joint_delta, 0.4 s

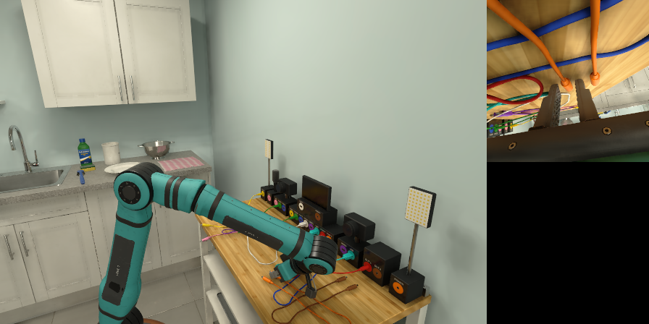R joints 50 12 101 28 105 -144, 501 -373 878, -2 73 -68, -100 -3 0, 22. Camera -49 -910 1482, 60 76 -27, 78 -62 -3

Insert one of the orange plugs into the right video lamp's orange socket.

R500499496501506503478
